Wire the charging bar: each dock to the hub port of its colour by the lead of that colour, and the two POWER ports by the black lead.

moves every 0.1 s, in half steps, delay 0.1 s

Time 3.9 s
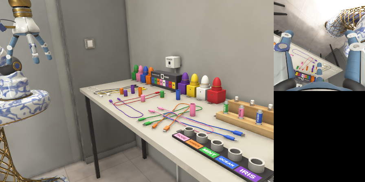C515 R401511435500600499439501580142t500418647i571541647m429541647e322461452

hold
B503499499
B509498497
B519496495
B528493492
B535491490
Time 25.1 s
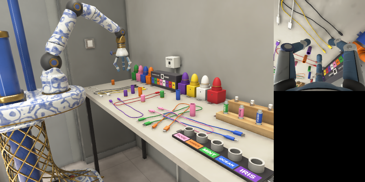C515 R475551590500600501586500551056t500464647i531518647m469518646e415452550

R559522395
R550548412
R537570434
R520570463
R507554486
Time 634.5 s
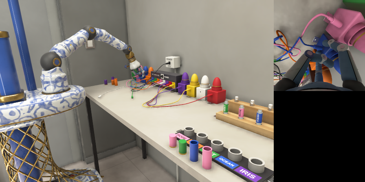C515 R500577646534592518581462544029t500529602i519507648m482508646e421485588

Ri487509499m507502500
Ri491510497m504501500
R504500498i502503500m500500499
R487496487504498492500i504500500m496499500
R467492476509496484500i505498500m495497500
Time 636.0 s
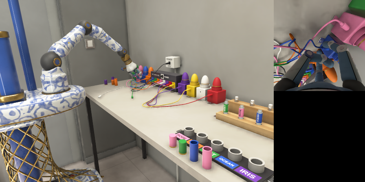C515 R495578641540588524576453545029t500529602i517509647m483509646e416477586

Rt500499500
hold
Rt500500501
R498500500
R496500502
Rt500500499
hold
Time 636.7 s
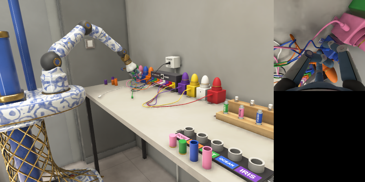C515 R494578642540588524576453545028t500528603i517509647m483509646e415477586

R500500500
Rt500500501
Rt500500501i497499501m503499501
Ri497499500m503499500
Ri497499500m503499500
Rt500500499i497499500m503498500
Ri497498500
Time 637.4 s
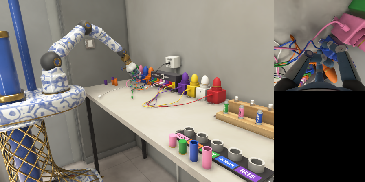C515 R494578642540588524576453545024t500528602i514508647m486508647e415477586

Rm503498500
Rt500500501i497498500m503498500
Rt500500501i496498500m503498500
Rm503498500
Ri495498499m503499499
Rt500499499i494498497m504499498
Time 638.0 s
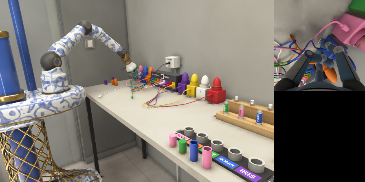C515 R494578642540588524576453545018t500528603i510505648m490505647e415477586

Rm505499497
Ri495499497m506499497
Rt500501500i494500497m507499497
R506498502t500501501m507499498
R510498504m508499498
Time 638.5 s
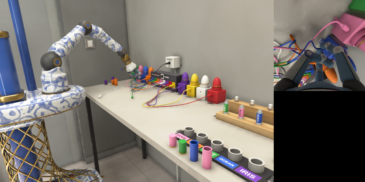C515 R495578642540588524576453545016t500528602i509505647m491505646e415477586

R514498507i493501497
R514498507i492503498m507503499
R512498505i491507498m505507499
hold
hold
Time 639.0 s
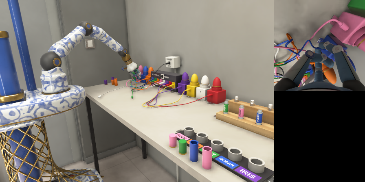C515 R496578642540589524576454545014t500529603i509501646m492501646e417479586

hold
Ri489498493m511498493
Ri483495488m516495488
Ri484496489m516496489
Ri485499491m514499492
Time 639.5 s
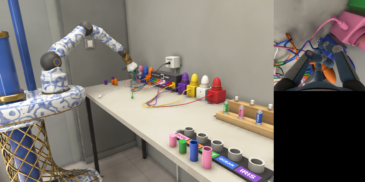C515 R497578643540588524576453545014t500529603i508497643m492498643e417479586

Ri486501493m514501494
Ri486502493
hold
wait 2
R510500506
R516500511
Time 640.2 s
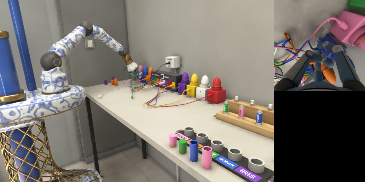C515 R497578643540588524576453545014t500529603i507496642m492496643e417479587

R521498513
R525498515
R527500515
R529500515
R531498518
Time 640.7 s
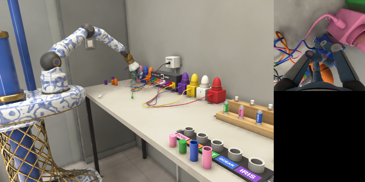C515 R500578645540589523577454545022t500528603i508488638m492488639e420483587

R533498518
hold
R523498513
hold
hold
R506498502
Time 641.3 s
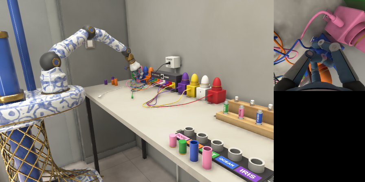C515 R502578646540589523577454545029t500529603i507482635m492482637e421485588

R488496491
R479496485
R477496483
R483496487i485505494m514504494
Ri483498490m515498491
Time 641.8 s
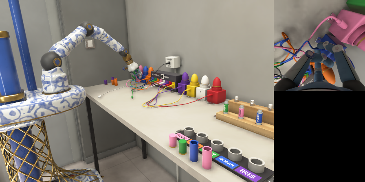C515 R497578643541588524576453544013t500529603i508500643m493500644e417479586

Rm515495490
R496496498
Ri505504500m494504501
Ri511506499m489507499
Ri511506499m489507499
Ri512507499m488507499
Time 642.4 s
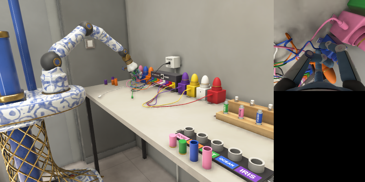C515 R496578642541588524576453544024t500529603i516505642m485505643e417478586

Ri506506503m493506503
Ri501504504m498504503
Ri498502504m502502503
Rt500500499i497500502
hold
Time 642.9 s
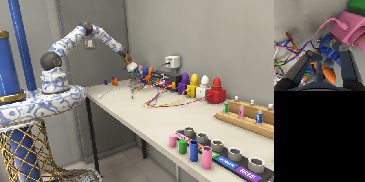C515 R496578642540588524576453545033t500529602i520510646m481511646e417478586

Ri498500500
hold
Rt500500501
hold
R496498498
R481490487500506500500
R461480474500512500500
R452466454500528500500
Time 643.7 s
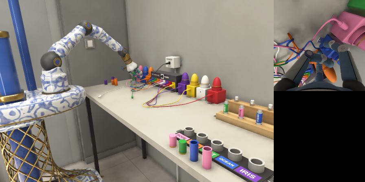C515 R494577641541588523577453542031t500529603i518510646m481510646e412475586

R455460434500544502500
R470468414500554502500
R487482403498558502500
R497492400498560502500
R497494400498562502500
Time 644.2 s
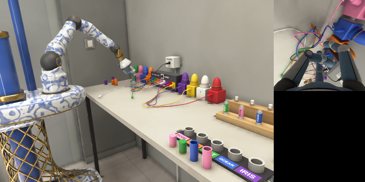C515 R486570620546589504589454507031t500529603i518510646m481510646e396468587

R499494404500564502500
R499496406500566502500
R501496406500566502500
R501498406498564502500
R503498404500564502500
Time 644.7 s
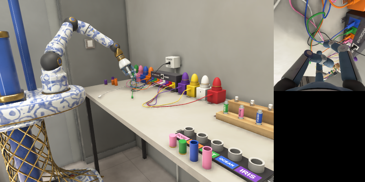C515 R485569594539590480579456457031t500529603i518510646m481510646e393471591

R503498404500564502500
R503498400500564500500
R503500400500562500500
R503500396500560502500
R503506392500558502500e550522498
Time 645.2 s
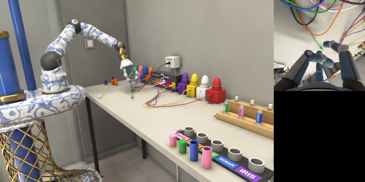C515 R485569568521590462543457420031t500529603i518510646m481510646e401475592

R503524400502552500500e554530499
R504542414502546500500e558536497
R503548448500532500500e548536500
R503544480500516500500
R500526498
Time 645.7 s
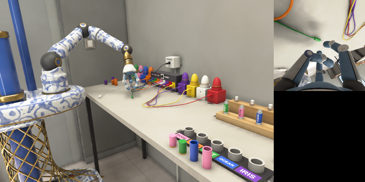C515 R486577547504591458509458410031t500529603i518510646m481510646e414483591

hold
R500500502500500500500
hold
R500500500
hold
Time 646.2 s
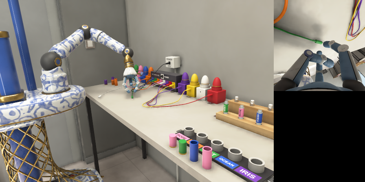C515 R486580547503591458508458410031t500529603i518510646m481510646e414484592

R498512500500504500500
R496528500500506500500
R496534500
R498530500500502500500
R500520500
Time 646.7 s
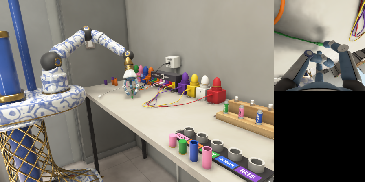C515 R485585547502591458505458410031t500529603i518510646m481510646e416488593

R502510500
hold
hold
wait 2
R500502500
hold
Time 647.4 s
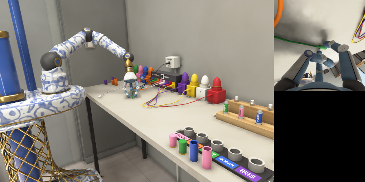C515 R485587547502591458505458409031t500529603i518510646m481510646e417489593

hold
hold
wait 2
R498502500
hold
R500500500
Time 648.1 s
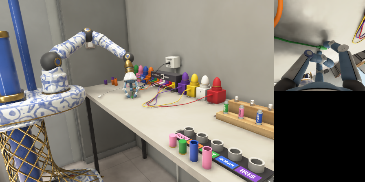C515 R485588547502591458505458409031t500529603i518510646m482511646e416489593

hold
hold
R500500498500502498500m500499501
R502498498
hold
hold
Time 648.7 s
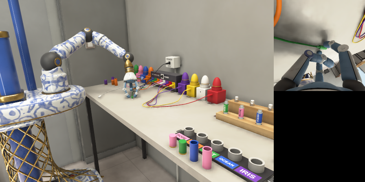C515 R485587547502591458504458409031t500529603i518510646m482510647e416489593

Rm501501500
Rm501502499
Rm501502498
Rm500500499
hold
R500498500m499499501
hold
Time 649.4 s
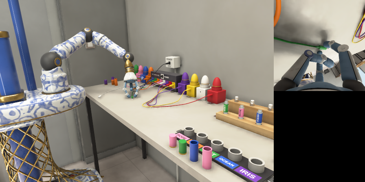C515 R485587547502591458504458409031t500529603i518510646m482511646e417489593

hold
hold
Ri483490494m517490495
Ri482490493m519489492
Ri483490493m518490492
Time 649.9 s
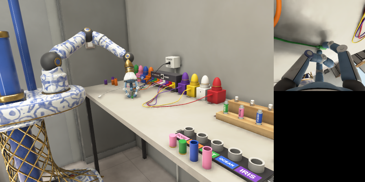C515 R485587547502591458504458409018t500529603i510505644m490505645e416489593

Ri481491490m520490488
Ri480492489m521492487
Ri480494489
Ri480496489m521495488
Ri480497489
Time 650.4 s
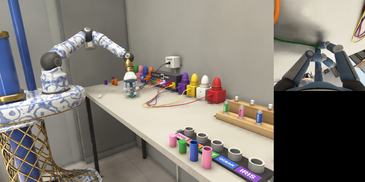C515 R485587547502591458504458409016t500529603i510500644m490500644e416488593

hold
hold
R500488500
R498474502
R498470500
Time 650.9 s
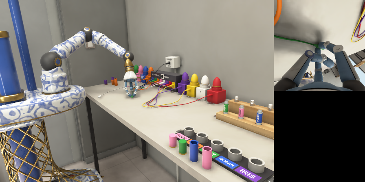C515 R485584547502591458504458409016t500529603i510500644m491499644e415487592

R500478500
R500488500
hold
hold
hold
R496484508500498502500
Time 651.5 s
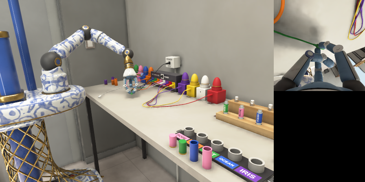C515 R485581547502591458504458409016t500529603i510500644m491499644e414485592

R489468519500492502500
R476462533500476500500
R464468544500462500500
R460476548500454500500
R462482548500450500500
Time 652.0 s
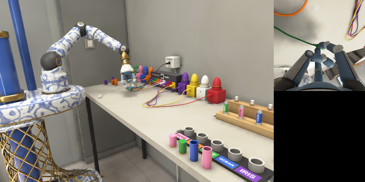C515 R481575554509591459518458411016t500529603i510500644m491499644e405478592

R466486546500450502500
R468486543500450502500
R472486541500450502500
R474488541500450500500
R478488541500450502500
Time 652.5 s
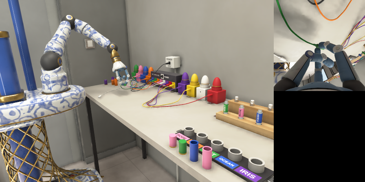C515 R471570567527591469560459431016t500529603i510500644m491499644e388464586

R480488541500450502500
R482488537502450502500
R484488539502448502500
R486488539500448502500
R490488542500450500500
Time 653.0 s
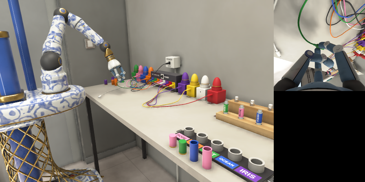C515 R467567578537592485585460466016t500529603i510500644m491499644e384454575

R494488540500450500500
R500486540500450502500
R506486542500448502500
R508486544502448502500
R512488545502450502500
